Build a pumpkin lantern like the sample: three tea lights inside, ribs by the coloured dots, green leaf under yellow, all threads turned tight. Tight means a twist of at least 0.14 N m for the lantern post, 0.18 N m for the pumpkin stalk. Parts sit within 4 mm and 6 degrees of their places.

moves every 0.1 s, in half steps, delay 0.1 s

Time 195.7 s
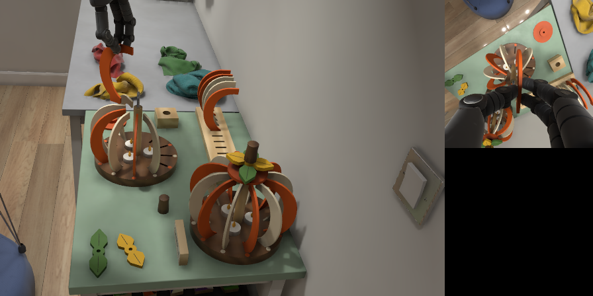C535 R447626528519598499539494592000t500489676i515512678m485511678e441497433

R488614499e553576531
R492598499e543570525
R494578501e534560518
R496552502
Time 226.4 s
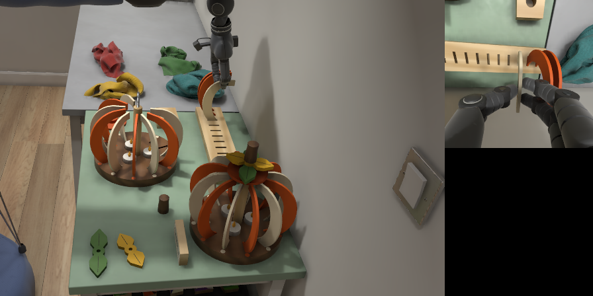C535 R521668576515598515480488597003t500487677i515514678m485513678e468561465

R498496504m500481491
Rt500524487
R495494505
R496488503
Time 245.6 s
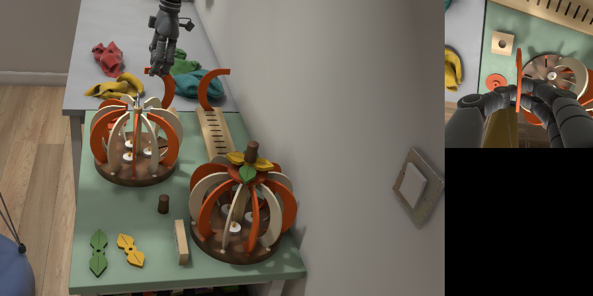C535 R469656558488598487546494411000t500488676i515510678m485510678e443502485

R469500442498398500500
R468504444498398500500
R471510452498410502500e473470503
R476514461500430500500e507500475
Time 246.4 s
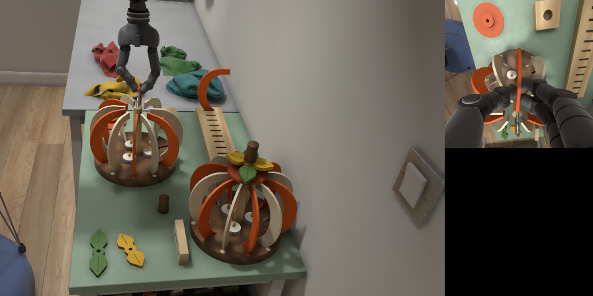C535 R460661539507598483600494507000t500488676i515510678m485510678e435490484

Re506506501
hold
R498498502500500500500
Rt500524487i500480490
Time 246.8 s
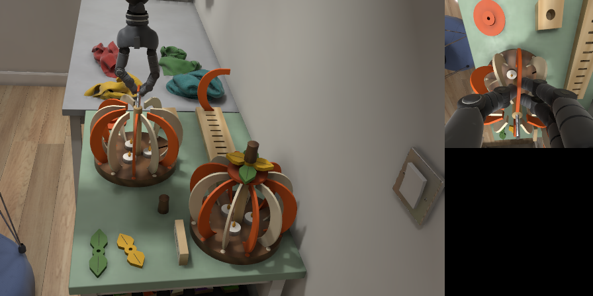C535 R460661539507598483599494509000t500488676i515510678m485510678e436491483

R500498502498500500500
R500498504496500500500
R499498506496500500500
R500498504496500500500
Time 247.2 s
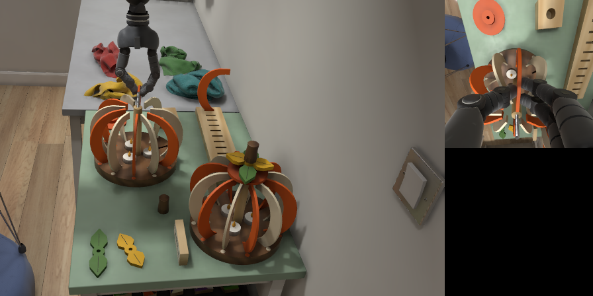C535 R460662539507598482599494509000t500488676i515510677m485510678e436492485

hold
hold
R498498500
hold
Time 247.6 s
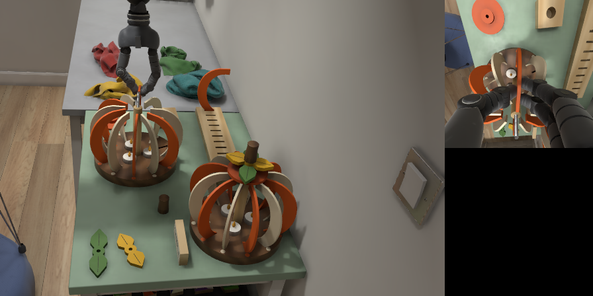C535 R461662539507598480599494509000t500488676i515510677m485510678e436492487

R500500502
R500502502
R498506502
R498508502
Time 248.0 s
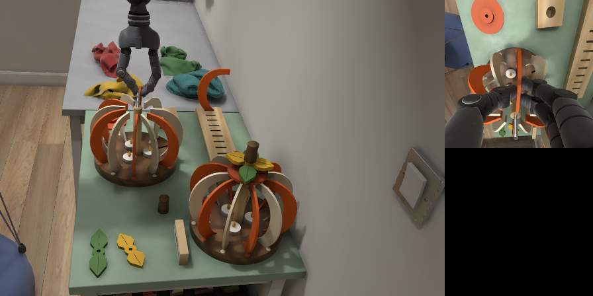C535 R461662539507598480599494509000t500488676i515510677m485510678e436492487

R498510502e515518496
R498508502e520522488
hold
hold
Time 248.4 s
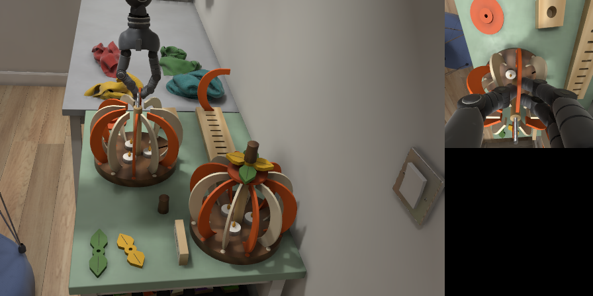C535 R461664539507598480599494509000t500488676i515510677m485510677e438494486

hold
R498504502
R498502500
R498496500
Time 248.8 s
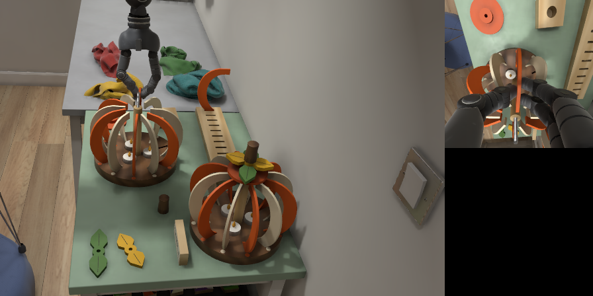C535 R461664539507598480599494509000t500488676i515510677m485510677e438495486

R498492500
R498488502
R496488502
hold
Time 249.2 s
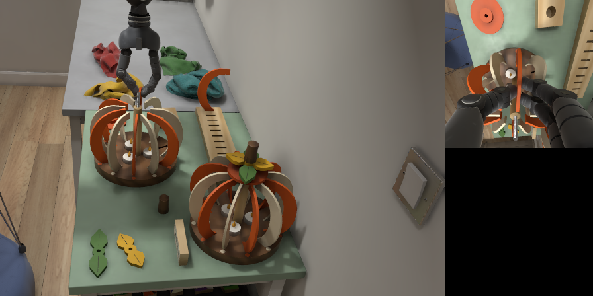C535 R461662539507598480599494509000t500488676i515510677m485510677e438494485

hold
hold
R500498500502500500500
R498498498506500501500
R499498494510500501500
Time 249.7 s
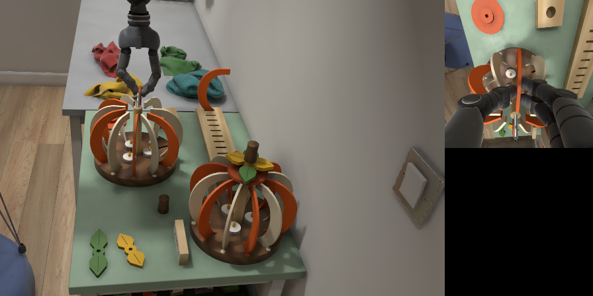C535 R461662539507598480599494509000t500488676i515510677m485510677e438494484

R497498494512500501500
R499498494510500501500
R498498498506500499500
hold
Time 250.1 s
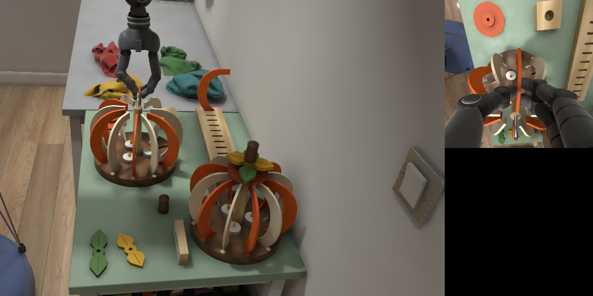C535 R461662537506599487600495508000t500488676i515510677m485510677e440494475

R496498502502500500500
R498498502
hold
hold
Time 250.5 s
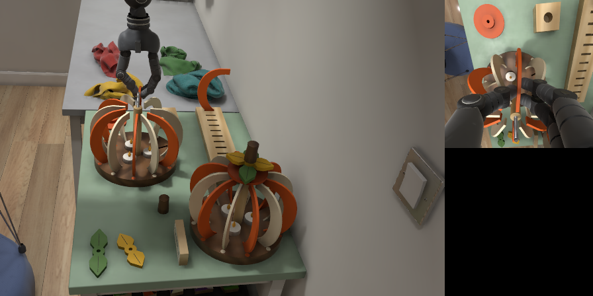C535 R461662537506599490600494508000t500488676i515510677m485510677e440494473

hold
Re509510495
R498498500e516518486
Re519522480
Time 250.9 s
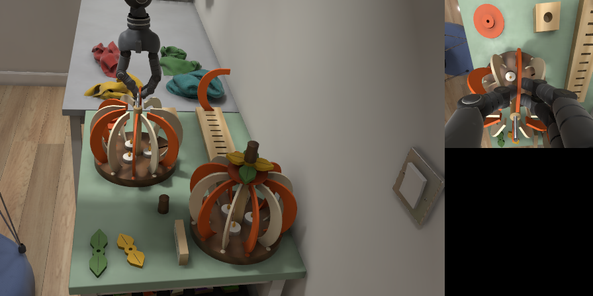C535 R461662537506599490600494508000t500488676i515510677m485510677e440494473

R498500498e518524482
R498504500e515520492
R496508502e510516501
R496508502e507514505
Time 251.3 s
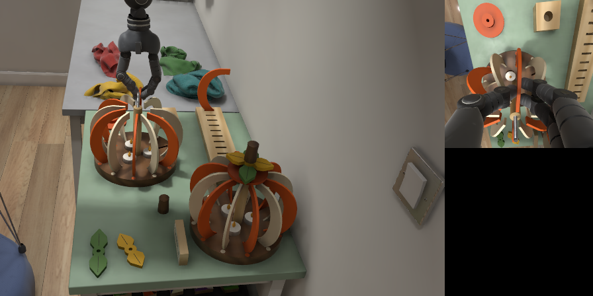C535 R461663537506599490600495508000t500488676i515510677m485510677e443498470

R498506502e508512503
R498502502e506508503
Re504506502
hold
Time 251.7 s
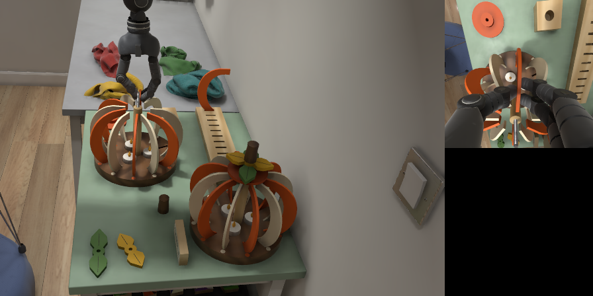C535 R461665537506599489600495508000t500488676i515510677m485510677e444499470

hold
R498504502
R498512502498500500500
R498514502
R498512504
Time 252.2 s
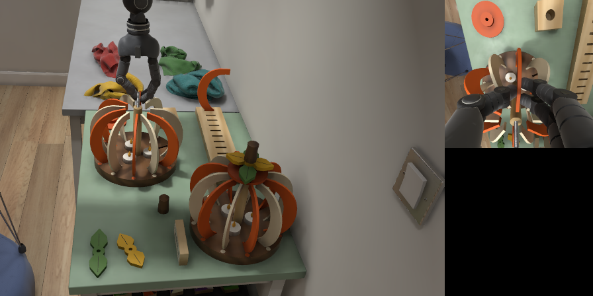C535 R461666537506599489600495508000t500488676i515510677m485510677e445500471

R498508502
hold
hold
hold
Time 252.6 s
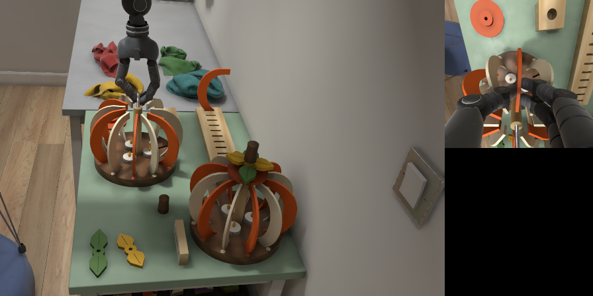C535 R461668537507599489599494508000t500487676i515510677m485509677e445501473

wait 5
Rt500514494i500488495m500489495
Rt500501500i500499500m500499500
Rt500499500i500501500m500502500
Rt500498500i500503500m500503500
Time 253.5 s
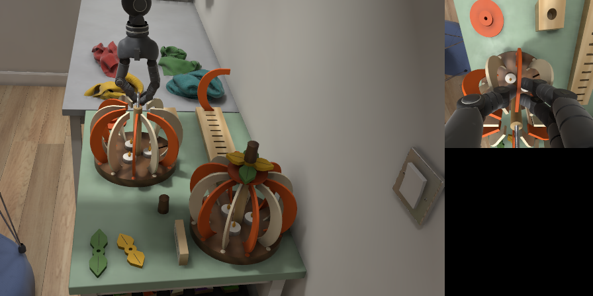C535 R461668537507599488599494508000t500487676i515510677m485509677e445501473

Rt500498499i500504500m500505500
Rt500498499
Rm500506501
Rm500508501
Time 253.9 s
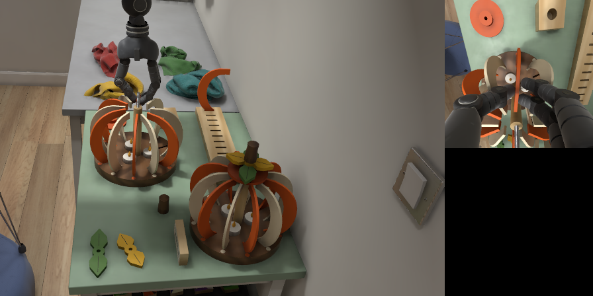C535 R461668537507599489599494508006t500482676i515513678m485509676e445501473

R500498500m500509502
R500496500m500510502
R500486496m500510503
R499472492t500502500
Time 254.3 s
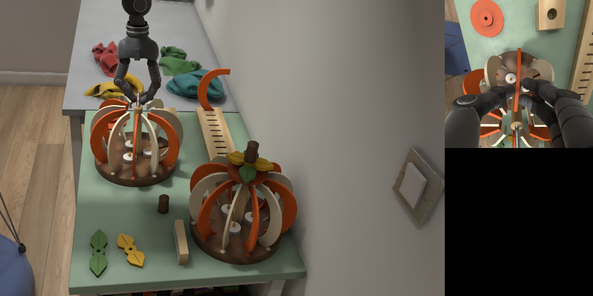C535 R461668537507599489599494508008t500482676i515514678m485511676e445501472

R501456490500504500500m500507502
R503442492500512500500m500502501
R508442499500528500500t500500501i500502500m500499500
R521454513500548500500t500499501m500497500
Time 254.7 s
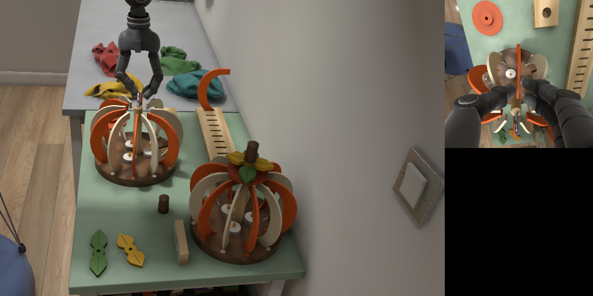C535 R461660535506599489600494504011t500484676i515514678m485520678e442496467

R531472528498570502500t500498500i500502500
R539490541498588502500t500499500e526542517
R542500549498600500500t500499500i500501500e534556520
R542502553498604500500e539564513
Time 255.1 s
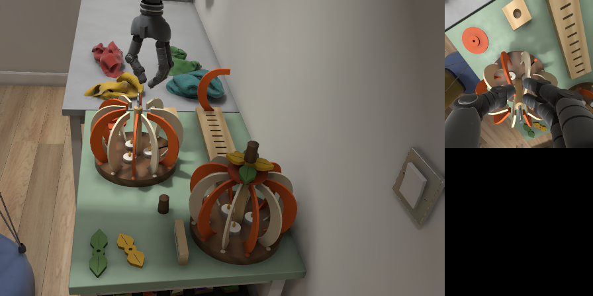C535 R466653538501599487594495466012t500482676i515516678m485517678e444499467

R542502551500606500500e542568505
R542502549500606500500e540570499
R542502549500606500500e539572495
R542504549500606500500e537574490
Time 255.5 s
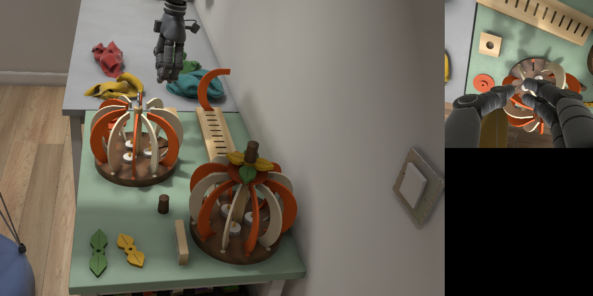C535 R477654550489599490535494406012t500482677i515517678m485517678e452512468

R542504549500606500500e536574488
R542502549500606500500e532574486
R542502549502606500500e528570481
R540502549502604500500
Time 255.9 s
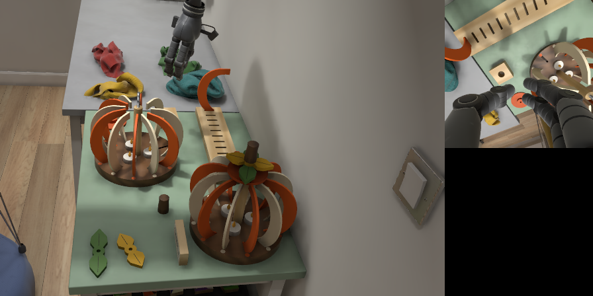C535 R487655561484599500458494409012t500482677i515517678m485517678e459527466

R540500549502604500500
R538502549502606500500
R538502549502606498500
R538504551502606498500e512550514
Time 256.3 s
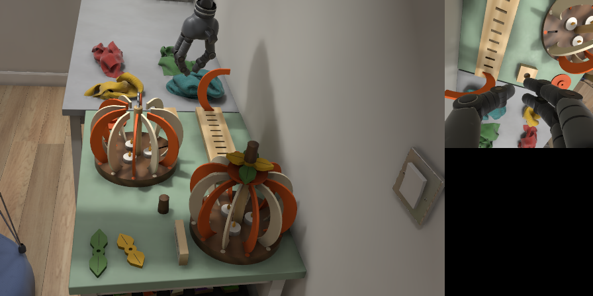C535 R495656570488599511411493456012t500482677i515517678m485517678e464540463

R540502553502606498500
R538500555502606498500
R538504553502604498500
R538504551500604498500
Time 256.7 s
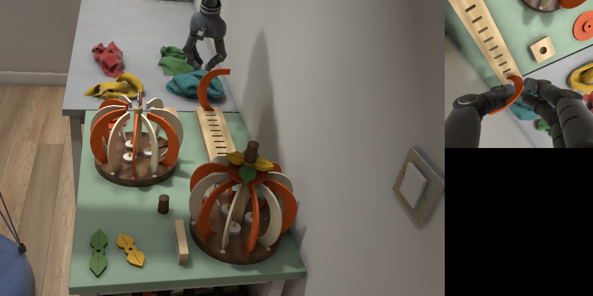C535 R505657582501599517409494541012t500482677i515517678m485517678e466550468

R536504549500600498500e493516576
R531502546500588498500e485490579
R524500537500570496500e481476572
R513500524500546498500e485484557
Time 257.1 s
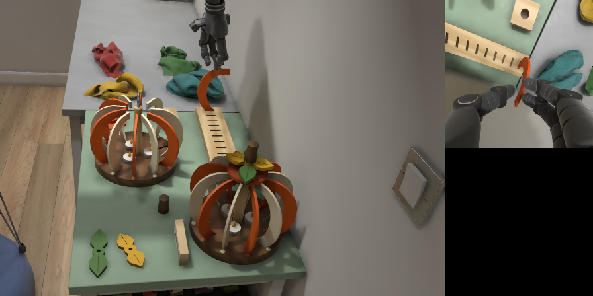C535 R514659592512599512459494591012t500482677i515517678m485517678e465553482

R508498513500526498500e492496533
R503500506500512498500
hold
hold
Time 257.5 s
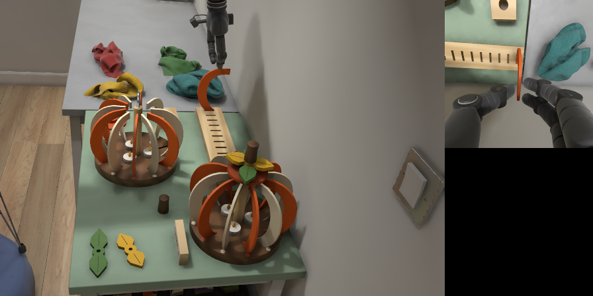C535 R517659595516598509481494598012t500482677i515517678m485517678e463550489

hold
R496502502
R498508504
R498516504498500500500
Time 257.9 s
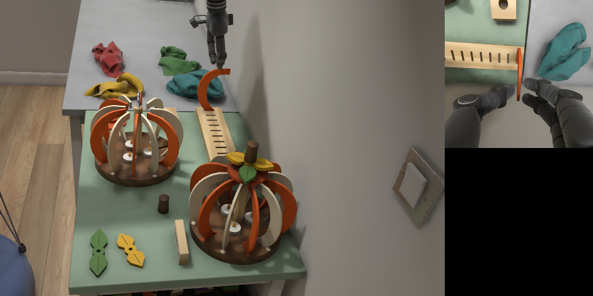C535 R517659595516598509481494598012t500482677i515517678m485517678e463550489

R497522506
R497524506
R498522504498498500500
R498518502
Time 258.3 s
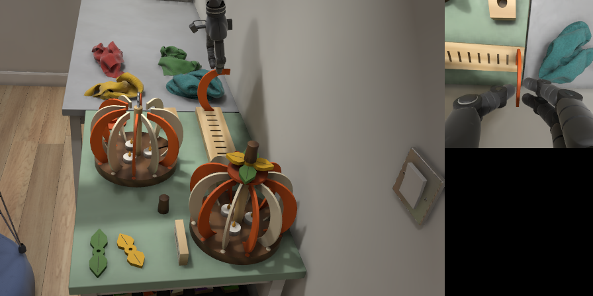C535 R517664596516598508481495598012t500482677i515517678m485517678e463553491

R498512502
hold
hold
hold
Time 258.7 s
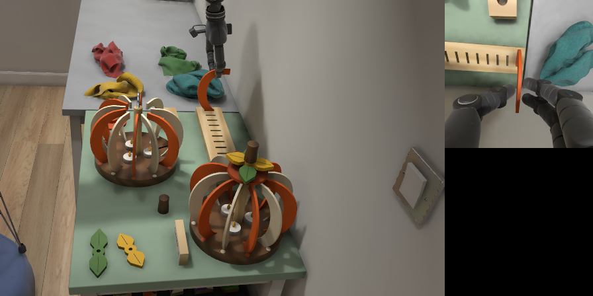C535 R517667596516598507480496598012t500482677i515517678m485517678e463555492

R496498502t500505500i500495500m500494500
hold
Rt500505500i500495500m500494500
Rt500505500i500495500m500494500
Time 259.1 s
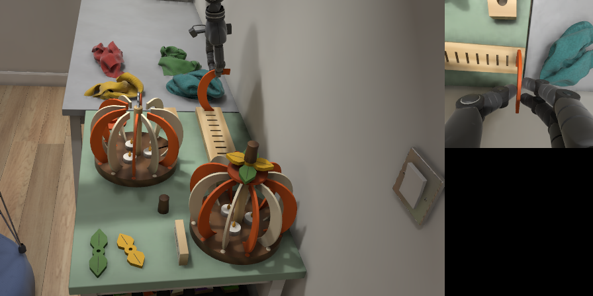C535 R517667596516598507480496598005t500486677i515513678m485512679e463555492

Rt500501500i500499500m500498499
Rt500510496i500493497m500492496
Rt500519490i500486493m500485492
Rt500526485i500480490m500479490
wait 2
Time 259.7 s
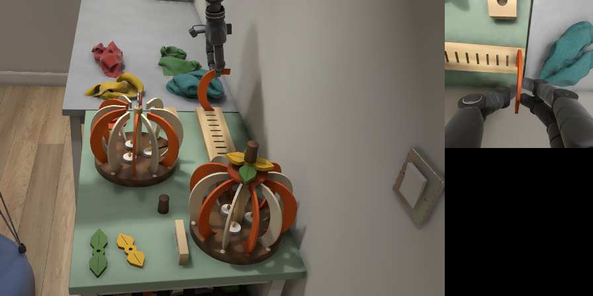C535 R517667596516598507480496598000t500488676i515511678m485510678e463555492

R498496500t500524487
R498494500
R498488502
R498478502
R496464500500498498500
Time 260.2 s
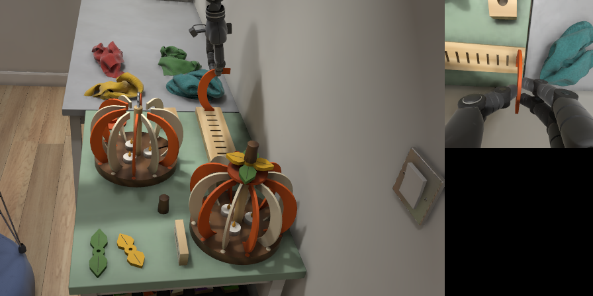C535 R517666596516598507480496598000t500488676i515511677m485510678e463555492

R494454497500494498500
R489452489500480500500
R483458476500460502500e501464462
R475472459500438500500
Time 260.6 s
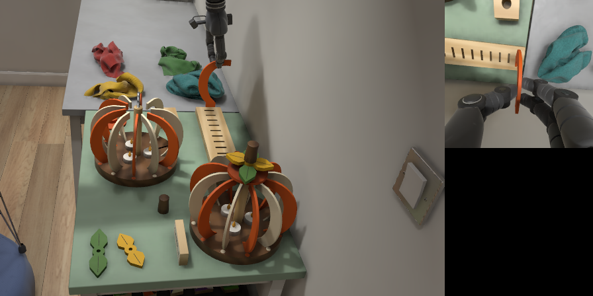C535 R516658595516598509474496596000t500488676i515511677m485510678e463550488

R468484444500418500500
R463494437500404500500
R461498435500398502500e499466425
R459500435498396502500
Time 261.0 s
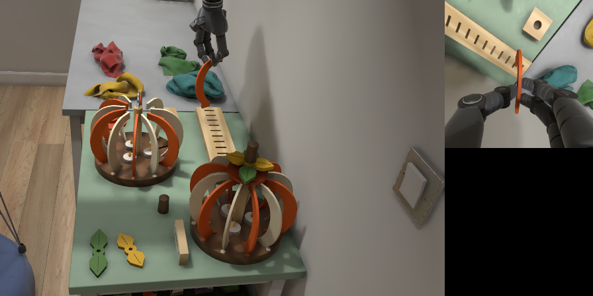C535 R511655586511598515433496574000t500488676i515511677m485510678e464542472

R459498437498398502500
R461500437500400502500
R463500437500398502500e487462474
R461500435500398502500e483454490
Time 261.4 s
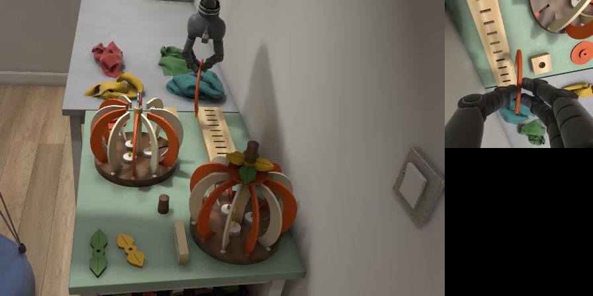C535 R501655571496598517400496499000t500488676i515511677m485510678e462533460

R461498437498398502500e481450504
R459500437498394500500e478446515
R459502437498394500500e475444525
R459500437498396500500e470440531
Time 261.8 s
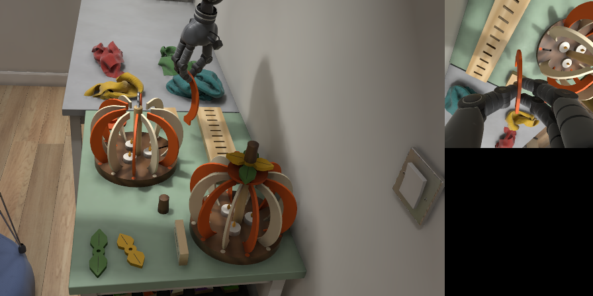C535 R494655558486598511422495437000t500488676i515511677m485510678e458522458

R457498436498396502500e465436536
R457500436498396502500
R459504437498398500500
R463508443498406500500
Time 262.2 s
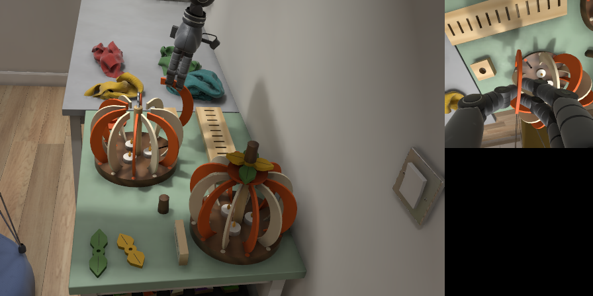C535 R485656542483598495498495400000t500488676i515511677m485510678e450507464

R469514454498424500500e493490505
R476518467498446500500e514520484
R486522480498468500500e522532483
R495516493500484500500e517526494
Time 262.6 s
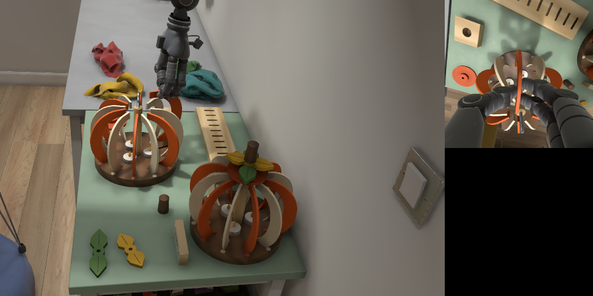C535 R478659531488598486552494415000t500488676i515511677m485510678e447503465

R496506502
hold
hold
hold
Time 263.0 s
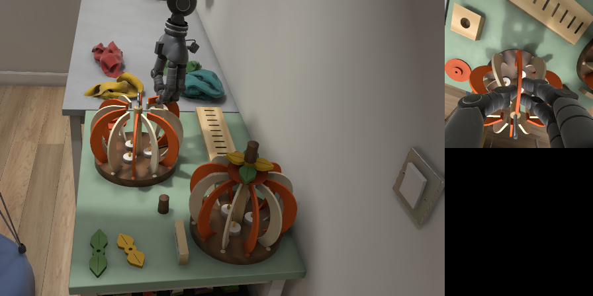C535 R478661530489598486558495419000t500488676i515511677m485510678e449505463

R500498500e508514497
R502500500e513522492
R502502498e516526488
R502502498500498500500e516526488
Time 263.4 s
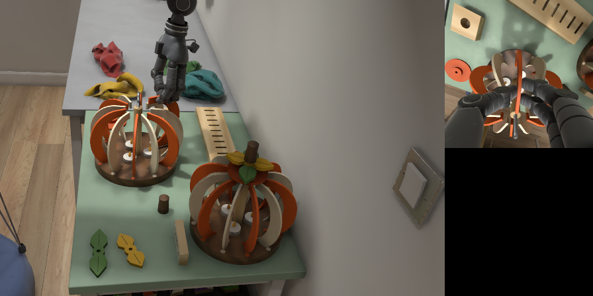C535 R478662530489598486558495419000t500488676i515511677m485510678e450507462

R500504500e515528490
R498508502e517532490
R498508502e517532492
R498508502e515528492
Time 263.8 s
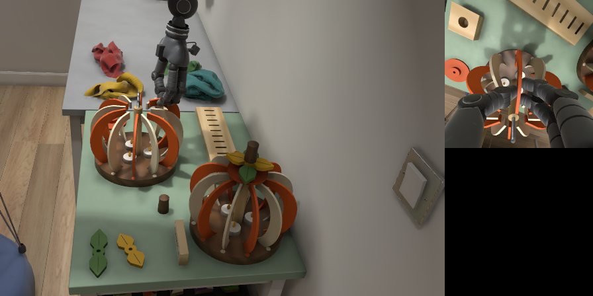C535 R479663530489598486558495419000t500488676i515511677m485510678e453512459

Re510522497
hold
hold
hold
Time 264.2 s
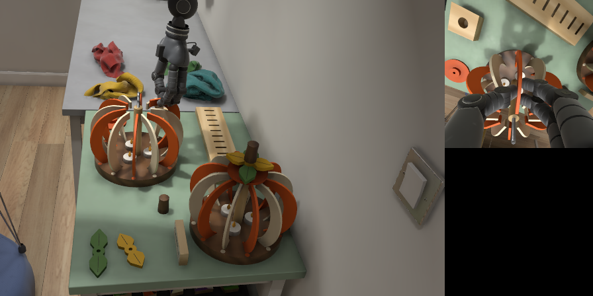C535 R479663530489598485558495419000t500489676i515511677m485510678e454514458

R498504500e509518495
R496502500e511522489
R496496500e512522485
R496490502e510518487
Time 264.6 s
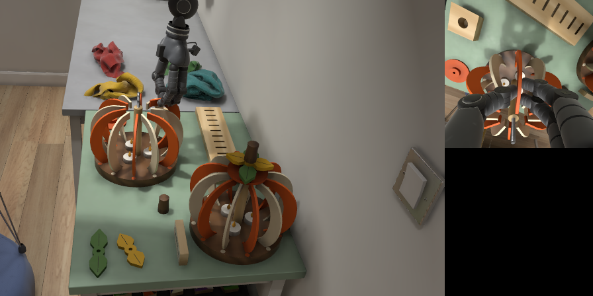C535 R479663530489598485558495419000t500488676i515511677m485510678e455516456

R496488502e505512493
R496488502
hold
hold
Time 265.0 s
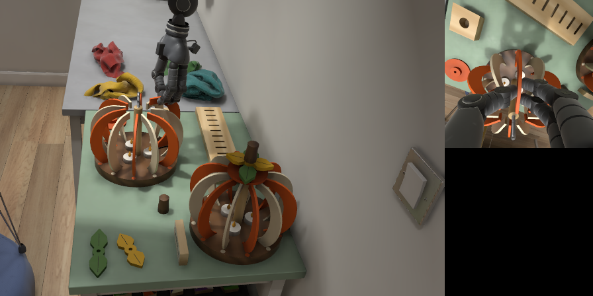C535 R479662530489598486558495419000t500488676i515511677m485510678e455517454

hold
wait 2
R500498502
hold
R500500502
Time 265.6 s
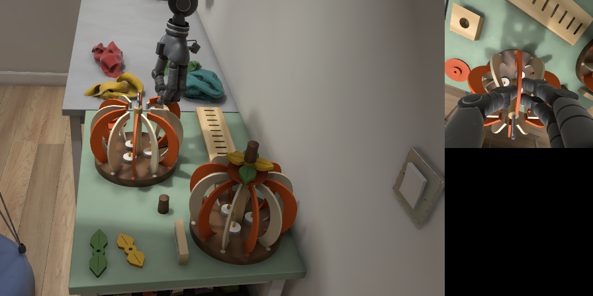C535 R479662530489598486558495419000t500488676i515511677m485510678e455517454

R498502502
R498506502
R498508502
R498508502e510520499
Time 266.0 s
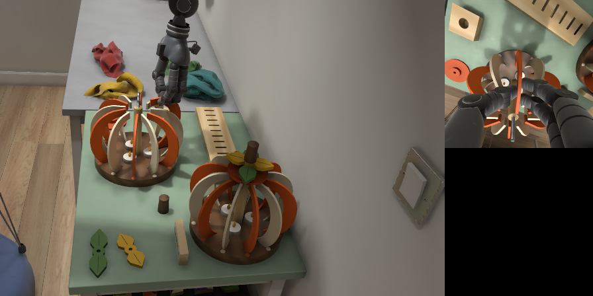C535 R479663530489598485558495419000t500488676i515511677m485510678e456518454

R498506502e513528495
R498504500
hold
hold
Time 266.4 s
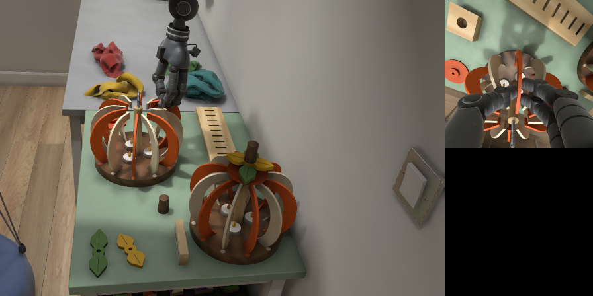C535 R479665530489598485558495419000t500488676i515511677m485510678e457521453

hold
R498504504
R498510502
R496514502
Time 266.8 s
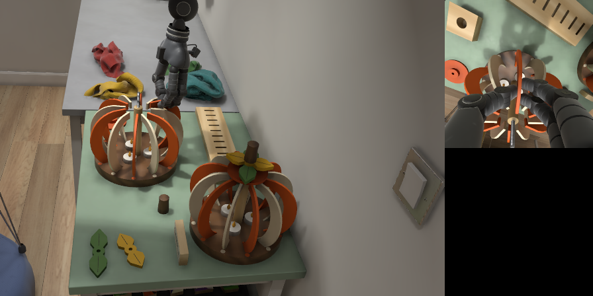C535 R479665530489598486558495419000t500488676i515511677m485510678e457522453

R496512500500500498500
R496508502
R498500502
hold
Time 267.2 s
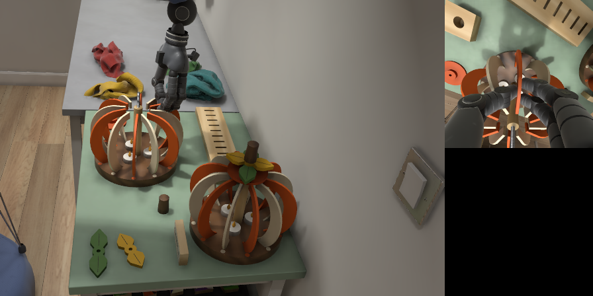C535 R479668530490598486558494419000t500488676i515511677m485510678e458523453

hold
Rt500512495i500490496m500489496
Rt500499500i500499500m500499500
Rt500498500i500501500m500501500
Rt500498500i500503500m500503500
Rt500497500i500504500m500504500
